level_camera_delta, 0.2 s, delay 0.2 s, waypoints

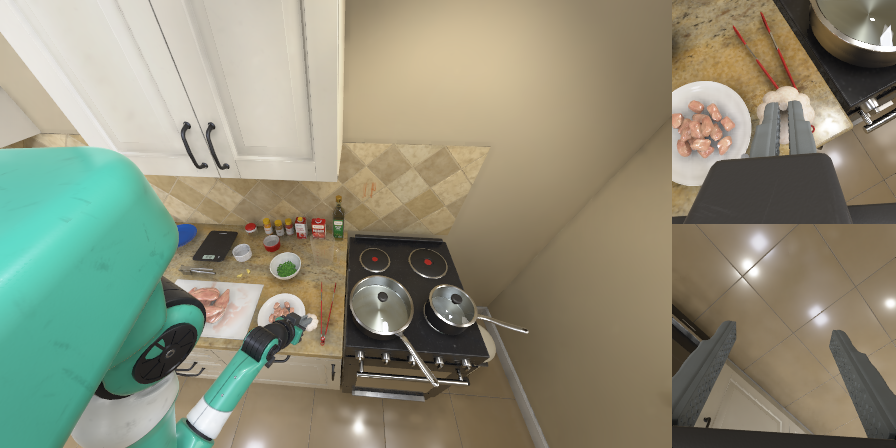R 191 879 -338, 0 100 0, -76 0 -65, 80. L -95 728 321, 31 76 57, 88 0 -48, 7. Base. Head 86 43. Camera 1860, 0 68 73, 100 0 0

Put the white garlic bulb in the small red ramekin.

R500500500500500500500 L499499501500500500498 B409645517
